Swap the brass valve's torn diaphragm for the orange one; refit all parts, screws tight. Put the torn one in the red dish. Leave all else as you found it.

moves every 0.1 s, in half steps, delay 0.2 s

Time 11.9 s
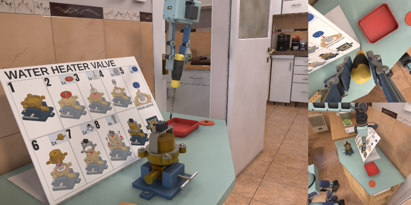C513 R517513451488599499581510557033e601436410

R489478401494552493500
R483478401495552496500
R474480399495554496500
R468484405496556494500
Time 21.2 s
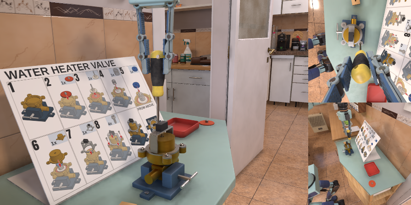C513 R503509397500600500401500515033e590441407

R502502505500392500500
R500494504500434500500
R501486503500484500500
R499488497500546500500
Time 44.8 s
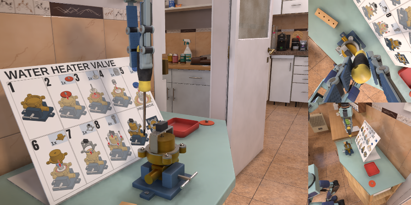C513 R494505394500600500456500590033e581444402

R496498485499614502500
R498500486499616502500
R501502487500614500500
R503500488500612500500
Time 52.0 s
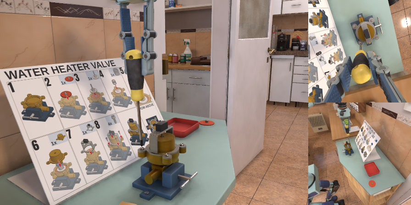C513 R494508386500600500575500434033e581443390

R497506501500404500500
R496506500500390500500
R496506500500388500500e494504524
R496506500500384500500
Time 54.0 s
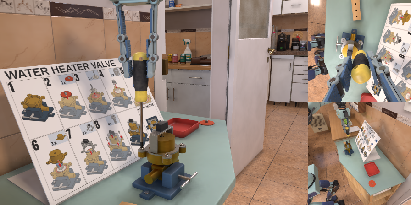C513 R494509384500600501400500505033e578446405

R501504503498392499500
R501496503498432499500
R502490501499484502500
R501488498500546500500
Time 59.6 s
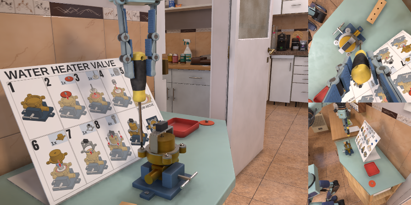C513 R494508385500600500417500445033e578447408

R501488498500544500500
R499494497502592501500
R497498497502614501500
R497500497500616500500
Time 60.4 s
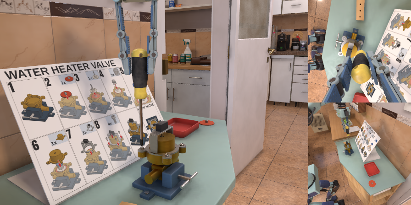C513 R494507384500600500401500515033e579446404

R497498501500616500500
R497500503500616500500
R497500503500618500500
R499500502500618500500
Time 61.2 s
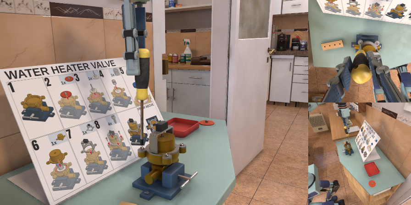C513 R493507385500600500536500593033e579445397

R503500503500618500500
R504500502500616500500
R504500502502616501500
R504498502502610501500
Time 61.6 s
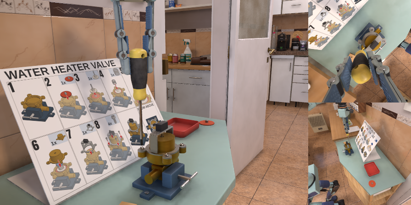C513 R493507385500600500596500529033e580444394

R502498501500568500500
R500500500500524500500
hold
hold
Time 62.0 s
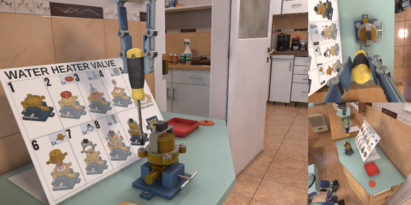C513 R494507386500600500590500457033e581443391

R502500501500536500500
R502502501499566502500
R500508500499544502500
R500514500500498500500
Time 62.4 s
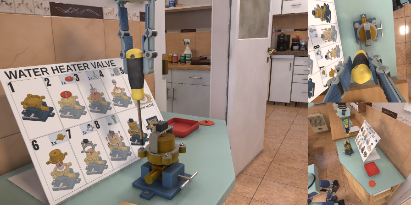C513 R494507386500600500584500446033e581443390

R498510499501446498500
R498504499500406500500
R497504501500388500500
R497504501500384500500
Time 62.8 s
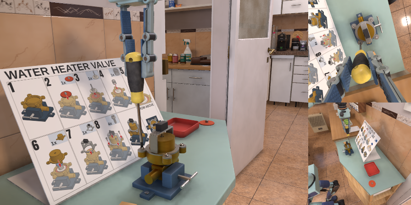C513 R494509385500600500583500444033e581443390

R496504500500386500500
R496504498500384500500
R498504499500384500500
R498504499500386500500e497504523
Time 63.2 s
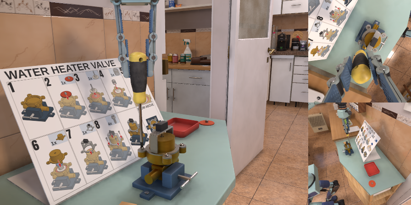C513 R493509385500600500597500526033e581444393

R498504499500384500500
R498504499500384500500
R501504498500384500500
R501504498500386500500
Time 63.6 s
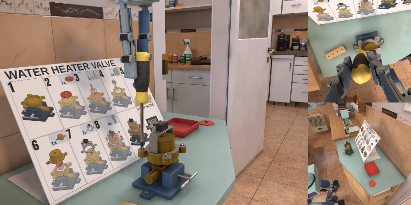C513 R493508385500600500542500591033e580445397

R500504500500386500500
R500504500500384500500
R502504501500386500500
R502504501499386502500
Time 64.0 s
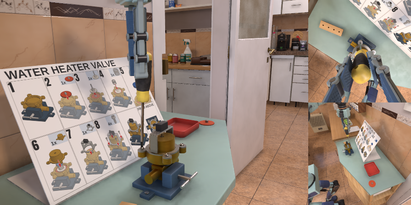C513 R494508384500600500458500591033e579445400

R502504501498384499500
R501504503498384499500
R501504503500384500500e498508530
R501504503500386500500
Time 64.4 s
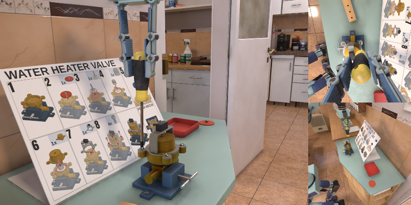C513 R494508384500600500404500527033e579446404

R501504503498386499500
R500502504498394499500
R501496503498434499500
R500488500498484499500
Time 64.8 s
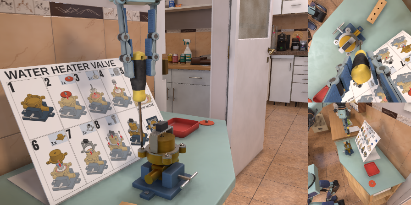C513 R494508385500600501418500443033e578448409

R501486498500546500500
R499494497502594501500
R499498497502614501500
R498498499500614500500
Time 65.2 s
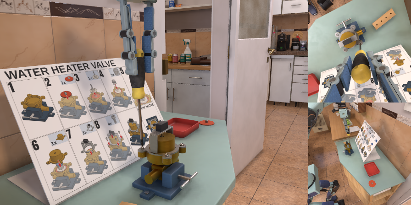C513 R495507385500600500426500433033e578448410

R498498499500618500500
R497500497500618500500
R497500497500616500500
R497498501500616500500
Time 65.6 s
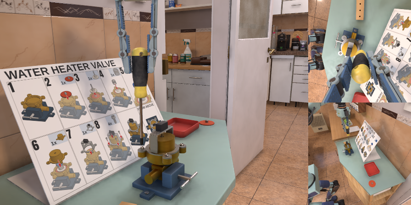C513 R494506385500600500401500515033e579446405

R497500503500616500500
R497500501502616501500
R497498501502616501500
R499498502500618500500
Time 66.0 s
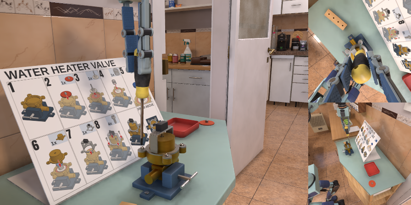C513 R493507384500600500450500587033e579445400

R499500502499616502500e503498493
R499500502500616500500
R501500503500618500500
R501500503500618500500
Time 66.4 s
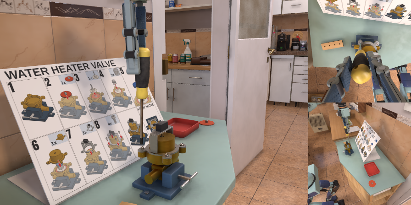C513 R493506385500600500536500593033e580445397

R503498503500618500500
R501498503500618500500
R502500501500616500500
R502500501502608501500
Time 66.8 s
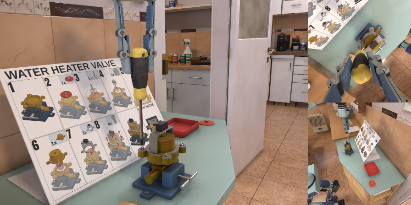C513 R493506385500600500596500529033e580444394

R502498501502566501500
hold
hold
R500500500500500500500
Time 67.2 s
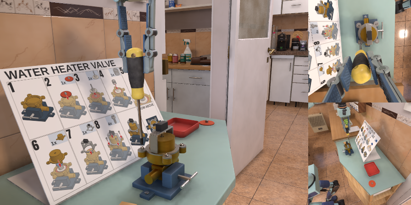C513 R494506386500600500591500458033e581444391

hold
R500500500500506500500
R502504501498540499500
R503508499498566499500
R501510498500542500500
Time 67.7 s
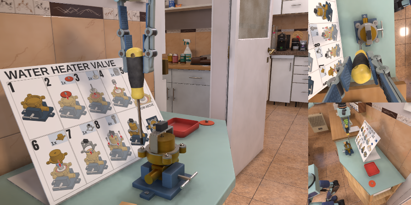C513 R494506386500600500589500455033e581444391

R500512500500498500500
R498510499500446500500
R498506499500406500500
R498506499498388499500
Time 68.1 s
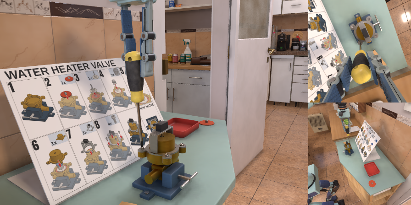C513 R494508386500600500574500433033e581443390

R497506501498386499500
R498506499498384499500
R499506497500384500500
R499506497500386500500
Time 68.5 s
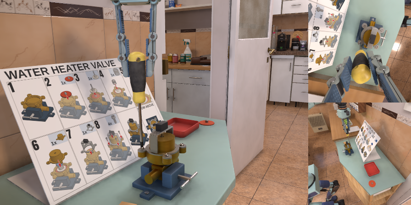C513 R493508385500600500600500504033e581444393

R499506497500384500500e494504524
R498506499499386497500
R500506500498386499500
R500506500498384499500
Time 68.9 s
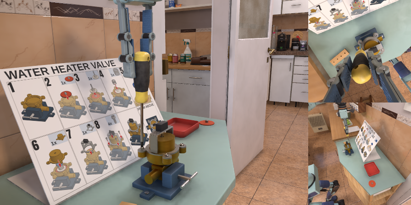C513 R493508385499600500561500579033e580444396

R501506498500384500500
R501506498500384500500
R502506501498386499500
R502506501498386499500
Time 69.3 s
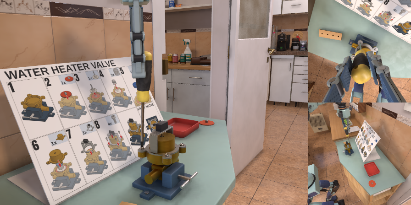C513 R494508384500600500479500598033e580445400

R500506500498384499500
R502506501500386500500
R502506501498386499500
R501506503498386499500
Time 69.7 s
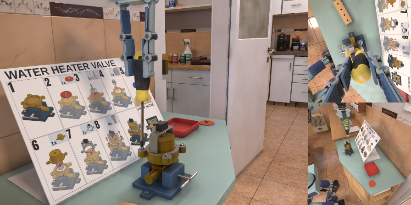C513 R494508384500600500412500547033e579446403

R501506503498386499500e493510530
R501506503498386499500
R501504503498394499500
R499498502498434499500
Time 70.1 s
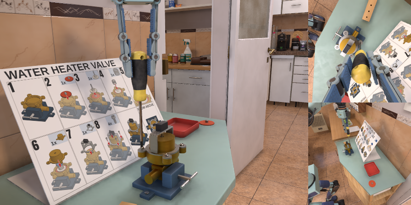C513 R494508385500600500407500463033e579447408

R500490500498482499500
R501488498498544499500
R501494498500594500500
R499498497502614501500
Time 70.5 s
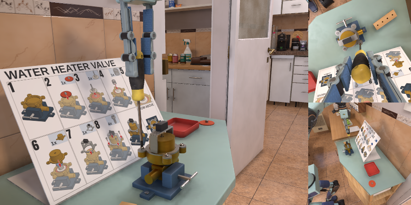C513 R494507385500600499435500424033e578448411

R498498499503616499500
R498498499501616498500
R496500498500614500500
R499500497500616500500
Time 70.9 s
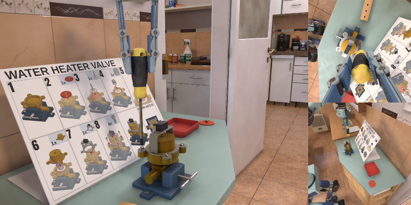C513 R494506385500600500400500494033e579446406

R499498497500616500500
R497500501502616501500
R497500503502618501500
R497498501500618500500
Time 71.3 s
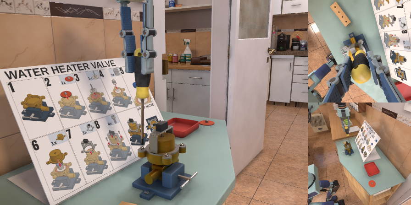C513 R494507384500600499432501573033e579445401

R497498501500616500500e499500493
R499500502500616500500
R500500504500616500500
R501500503500618500500
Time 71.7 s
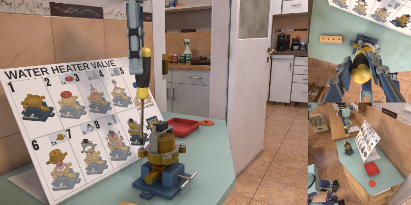C513 R493506384500600500516500599033e579445398

R499500502500618500500
R500500500500618500500
R502498501500616500500
R503498503500616500500
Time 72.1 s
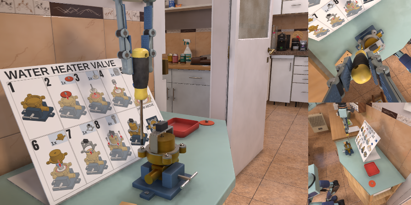C513 R493507385500600500587500549033e580444395

R501498503500608500500
R502500501500566500500
R501500498500524500500
hold
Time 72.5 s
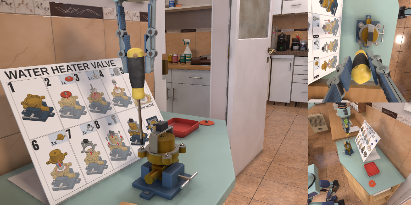C513 R493506386500600499594500465033e581444392

hold
R500502500503536499500
R501504503503566499500
R500510500502542501500
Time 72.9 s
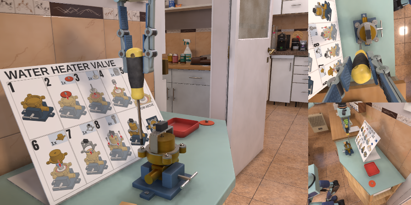C513 R494507385500600499589500455033e581443391

R500514500500498500500
R500510500500448500500
R498506499500408500500
R497506501501394498500
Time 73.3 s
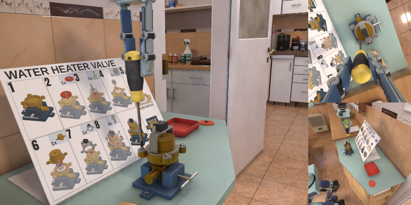C513 R494508386500600500575500433033e581444390

R497506501501390498500
R497506501501390498500
R498506499501388498500
R500506500501390498500
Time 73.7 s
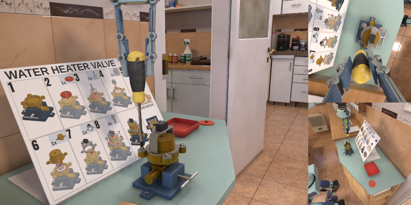C513 R493508385500600500600500501033e580444392

R500506500500392500500
R500506500499392497500e497504523
R500506500501390498500
R500508500501390498500
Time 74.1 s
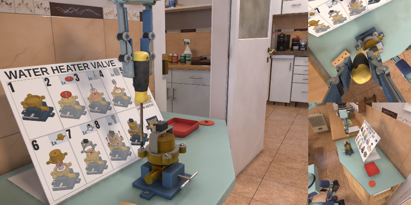C513 R493508385500600500566500575033e580444395

R502508501501388498500
R501508503501390498500
R501508503499390497500
R501508503501390498500
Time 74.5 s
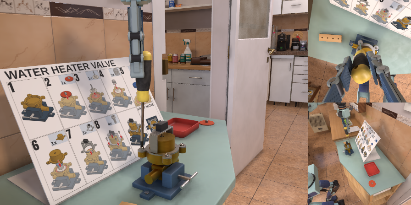C513 R493508384500600500490500599033e580445399

R502508501501390498500
R501508503501390498500
R501508503501390498500
R501508503498388499500e497510527
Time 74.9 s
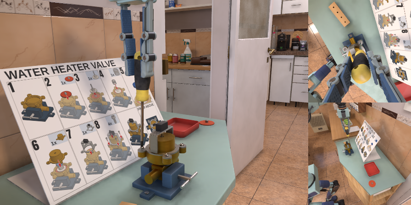C513 R494508384500600500419500559033e579445402

R502508505498390499500e496510529
R500508504499390497500e494510524
R499508502501396498500e493510521
R499508502500438500500
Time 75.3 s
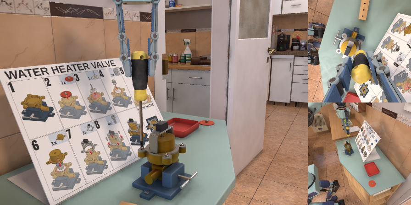C513 R494508385500600500402500481033e579447407

R501508503500478500500
hold
R500508500501498498500
hold
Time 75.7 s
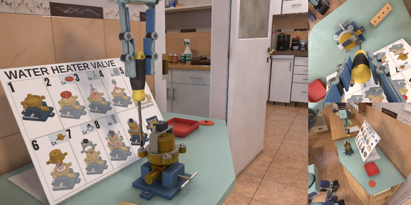C513 R494508385500600500422500437033e578448410

R499508502
hold
R499504502501492498500
R500500500501484498500
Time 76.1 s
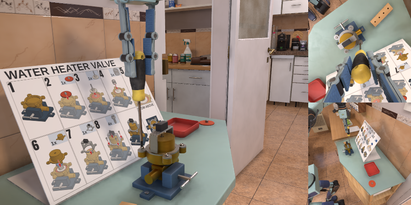C513 R494508385500600500423500436033e578448410

R500498500500480500500
R500494500500478500500
R500488500500480500500
R500488500500488500500
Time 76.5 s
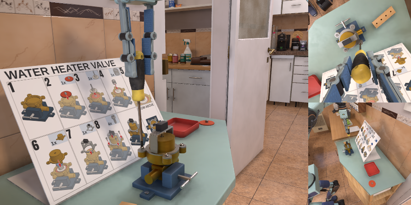C513 R494508385500600500431500428033e577448410

R502492496500506500500
R500496491500530500500
R499498488500566500500
R501498487502596501500
